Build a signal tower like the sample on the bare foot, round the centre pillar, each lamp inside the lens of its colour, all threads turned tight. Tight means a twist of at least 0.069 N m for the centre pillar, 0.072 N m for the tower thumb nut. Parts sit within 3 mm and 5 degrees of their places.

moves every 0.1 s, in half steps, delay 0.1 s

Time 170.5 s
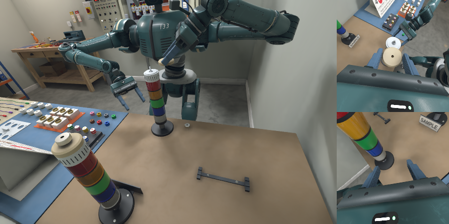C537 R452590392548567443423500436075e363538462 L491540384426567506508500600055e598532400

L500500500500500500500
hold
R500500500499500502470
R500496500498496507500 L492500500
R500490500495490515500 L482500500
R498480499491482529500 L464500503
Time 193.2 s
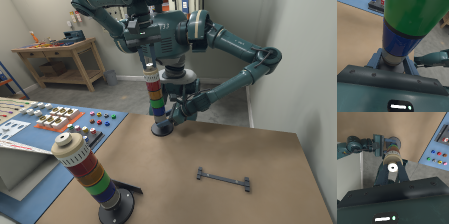C537 R476545384500600500400500507025e422487434 L475610385416550520523500597055e590558397

R501504498500620502500
R501504498500618502500
R500504498500618502500e530472522
R500504498502620501500
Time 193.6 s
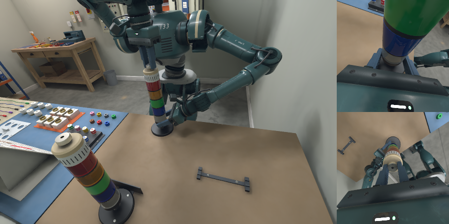C537 R477545384500600500433500574025e425483437 L475610385416550520523500597055e590558397

R500504498502620501500
R499504496502618501500
R500504498500618502500
R500504498500612502500
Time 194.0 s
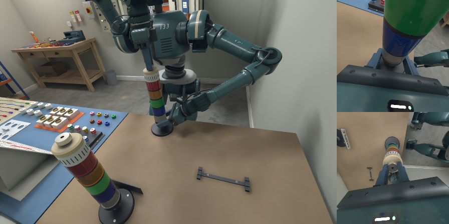C537 R476545383501600500525500597025e433477443 L475610385416550520523500597055e590558397

R500504498500570502500
R500504498500526502500
hold
R500504500500500500500
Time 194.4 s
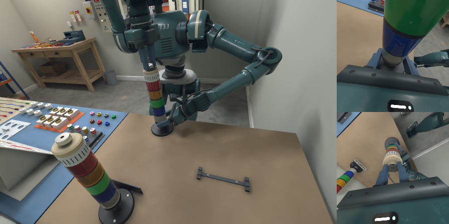C537 R476545383500600500563500578025e436476444 L475610385416550520523500597055e590558397

hold
hold
R500504500500498500512
hold
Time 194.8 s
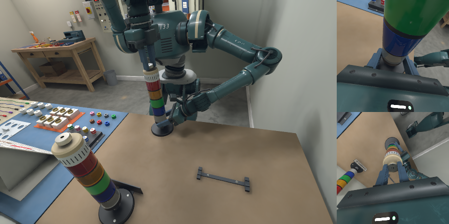C537 R476545383500600500564500577025e436476445 L475610385416550520523500597055e590558397

hold
hold
R502500500500492500500
R502500500500450500500
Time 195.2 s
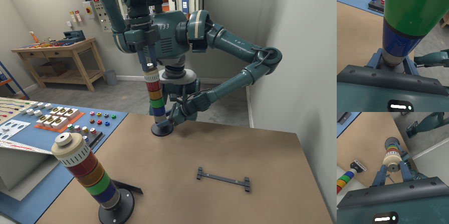C537 R476545383500600500562500579037e436476444 L475610385416550520523500597055e590558397

R500500500500406500500
R498500500500384498500e469516481
R500498500500382498500
R500500500498382499500
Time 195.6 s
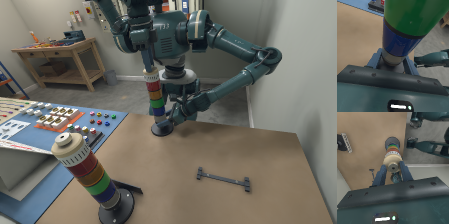C537 R477545383500600500490500599037e430479440 L475610385416550520523500597055e590558397

R500500500498382499500
R500500500498380499500
R500498500498380499500
R500500500498382500500
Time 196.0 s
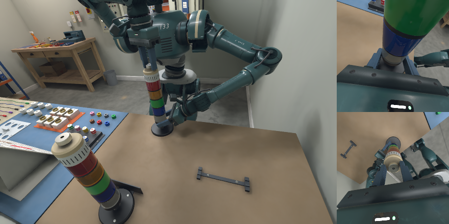C537 R477545383500600500417501556037e423485436 L475610385416550520523500597055e590558397

R500500500498382500500
R500500500500380498500e486524485
R500500500500380498500
R500500500498382499500
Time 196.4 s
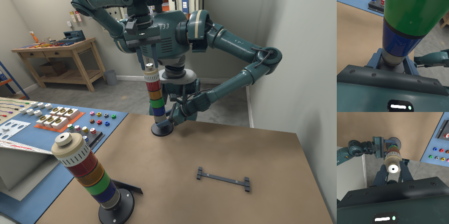C537 R476545383500600500402500482037e421489433 L475610385416550520523500597055e590558397

R500500500498382499500
R498500500498380500500
R500500500500380500500
R500500500500382498500e495520489
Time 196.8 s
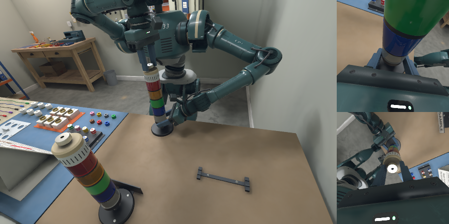C537 R476545383500600500461500408037e418497429 L475610385416550520523500597055e590558397

R500500500498382499500
R498500500498380499500
R500500500500380498500
R500500500500382500500
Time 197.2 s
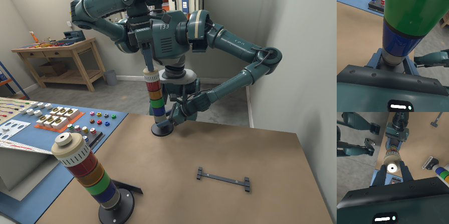C537 R476545383500600500545500411037e416502427 L475610385416550520523500597055e590558397

R502500500498380500500
R500500500498380499500
R500500500498380499500e497514495
R500500500498380499500
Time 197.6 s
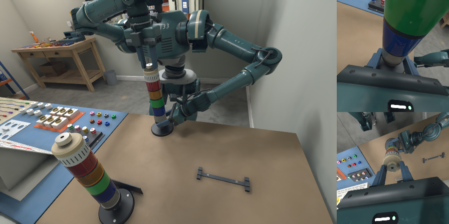C537 R477545383500600500595500468037e416505425 L475610385416550520523500597055e590558397

R500500500498380500500
R500500500500382500500
R500500500500390498484
R500500500500430498500
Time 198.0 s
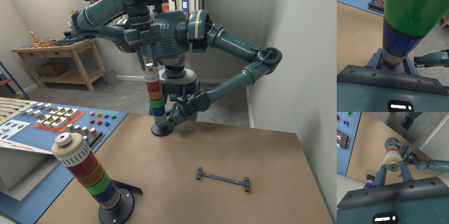C537 R477545383500600500580500559037e416510423 L475610385416550520523500597055e590558397

R500500500500472500500
hold
hold
hold
R498500499500510500495
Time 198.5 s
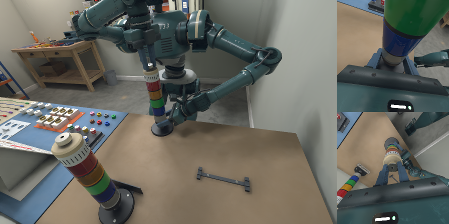C537 R477545383500600500572500569025e416510423 L475610385416550520523500597055e590558397

R498500499500550500500
R498500500500594502500
R500500500500616502500e500478508
R500500500502620501500
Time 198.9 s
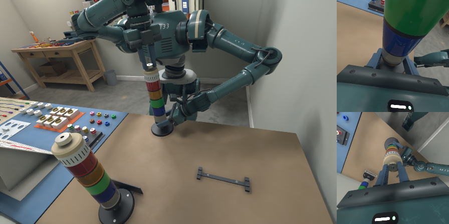C537 R477545383500600500595500530025e416508424 L475610385416550520523500597055e590558397

R500500500502620501500
R500502500502618501500
R500502500502620501500
R502502500500620502500e502476510
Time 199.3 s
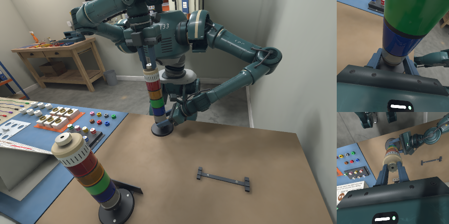C537 R476545383500600500584500446025e416504425 L475610385416550520523500597055e590558397

R502502500500618502500
R502502500500618500500
R502502500502620500500
R502502500502620500500
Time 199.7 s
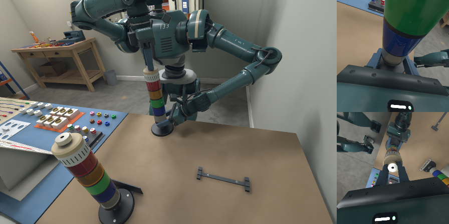C537 R476545383500600500523500403025e416500427 L475610385416550520523500597055e590558397

R504502499502620501500e510472514
R502502500502620501500
R501502498500618502500
R501502498500618502500
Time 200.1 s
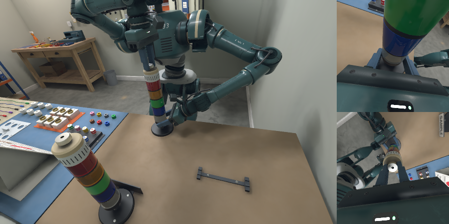C537 R476545384500600500431500428025e418493430 L475610385416550520523500597055e590558397

R501502498500620500500
R501502498500620500500
R501502498502620501500e521470520
R501504498502620501500
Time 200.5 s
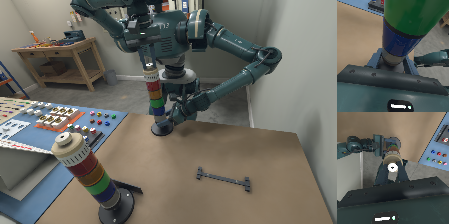C537 R476545384500600500400500507025e421488434 L475610385416550520523500597055e590558397

R501504498500618502500
R500504498500618502500
R501504496500620502500
R501504496500620502500
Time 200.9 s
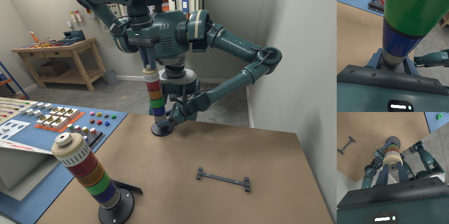C537 R476545384500600500441500581025e426482438 L475610385416550520523500597055e590558397

R500504498502620501500
R500504498502618501500
R501504498500618502500e541476523
R501504498500612502500
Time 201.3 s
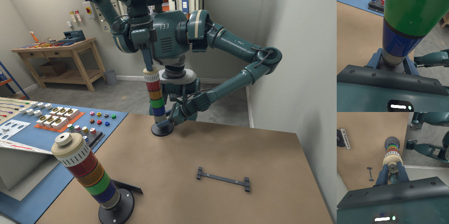C537 R476545383500600500525500597025e433477442 L475610385416550520523500597055e590558397

R500504498500572502500
hold
R501504498500504500500
hold
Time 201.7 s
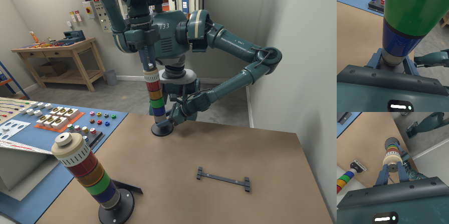C537 R476545383500600500563500578025e436476444 L475610385416550520523500597055e590558397

hold
R500504500500498500512
hold
hold
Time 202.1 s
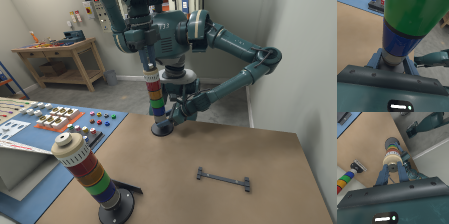C537 R476545383500600500563500577031e436476444 L475610385416550520523500597055e590558397

hold
R502500500500492500500
R502500500500450498500
R500500500500406498500
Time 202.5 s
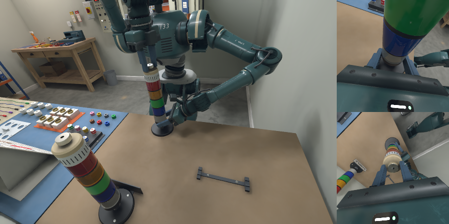C537 R477546383500600500558500581037e434477443 L475610385416550520523500597055e590558397

R498500500500386498500
R500498500498382499500
R500498500498380499500
R500500500498380500500
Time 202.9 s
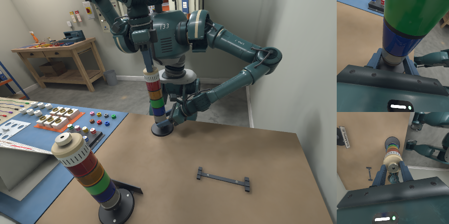C537 R477546383500600500490500599037e429480439 L475610385416550520523500597055e590558397

R500500500498382500500e479522482
R500500500498382499500
R500500500500380498500
R498500500500380498500
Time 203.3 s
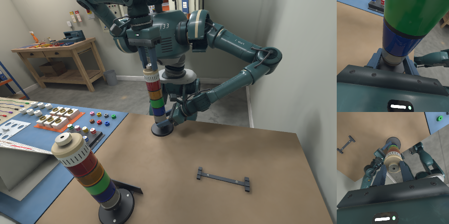C537 R477546383500600500411500546037e422487434 L475610385416550520523500597055e590558397

R500500500498382499500
R500500502498382499500e489522488
R500500502498380500500
R500498500498380499500
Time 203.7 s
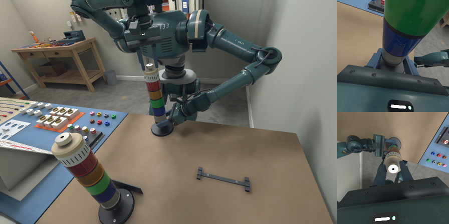C537 R477546383500600500408500462037e419492431 L475610385416550520523500597055e590558397

R500500498500380498500
R498500500500382500500
R500500500498382500500
R500500500498380499500e494518491
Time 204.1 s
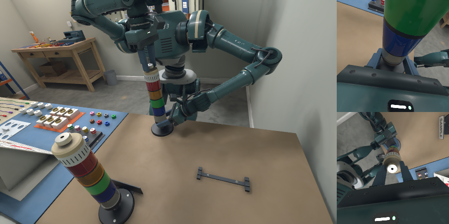C537 R476546383500600500460500408037e417497429 L475610385416550520523500597055e590558397

R500500500500380498500
R500500500500380498500
R500502500500380498500
R500502500498382499500
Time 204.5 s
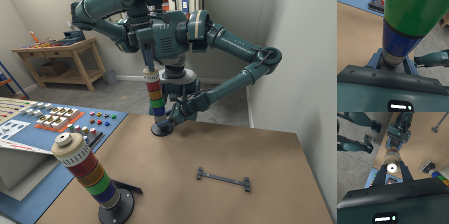C537 R477546383500600500556500417037e416503426 L475610385416550520523500597055e590558397

R500500500498382499500
R500500500498380500500e501510496
R500500500498380500500
R500500500498382499500
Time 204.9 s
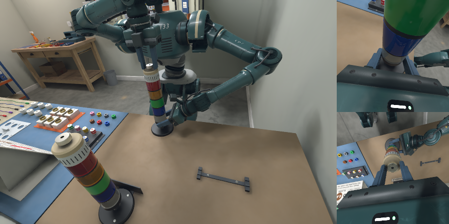C537 R477546383500600500598500479037e416506425 L475610385416550520523500597055e590558397

R500500500500382498500
R500500500498388500485
R500500500498428500500
hold
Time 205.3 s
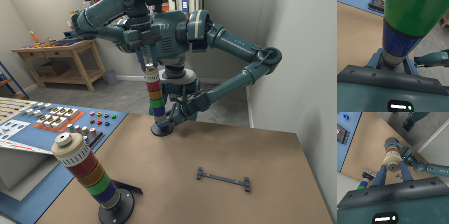C537 R477546383500600500576501565030e416510423 L475610385416550520523500597055e590558397

R498500500500496500500
R498500499500508500500
R498500499502550500496
R498500499502594501500
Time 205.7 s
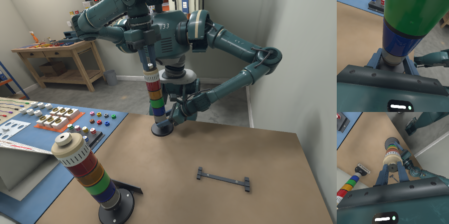C537 R477546383500600500574500568025e416510423 L475610385416550520523500597055e590558397

R500500500502614501500
R500500500502618501500
R500500500500618502500
R500500500500620502500e500476510
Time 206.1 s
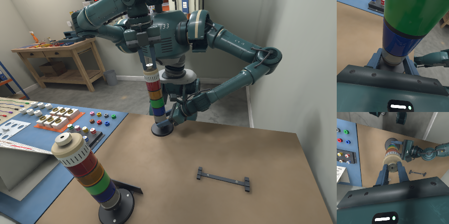C537 R477546383500600500599500488025e416507424 L475610385416550520523500597055e590558397

R500500500502618501500
R500500500502618500500
R502500500500618502500
R502500500500618502500
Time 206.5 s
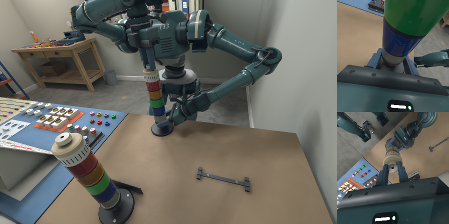C537 R476546383500600500554500416025e416502426 L475610385416550520523500597055e590558397

R502500500502618501500e505474511
R502502500502620500500
R502502500502618500500
R502502500502618501500
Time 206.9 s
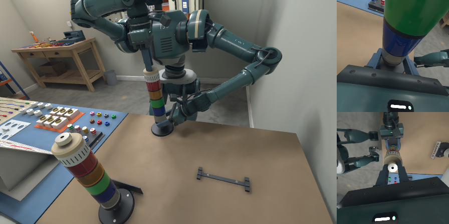C537 R476546383500600500470500404025e417497429 L475610385416550520523500597055e590558397

R501502498502618501500
R501502498502618501500e514472515
R501502498500620502500
R501502498500618502500
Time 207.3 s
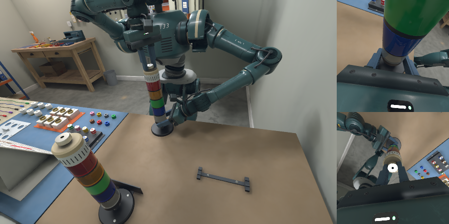C537 R476546383500600500408500461025e420491432 L475610385416550520523500597055e590558397

R500502498500618502500
R500502498500618502500
R501502498502618501500
R501502498502618501500
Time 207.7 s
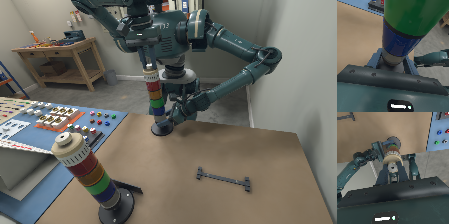C537 R477546384500600500411500545025e423486435 L475610385416550520523500597055e590558397

R500504498500620502500e528470522
R500504498500620502500
R500504498502618501500
R500504498502618501500
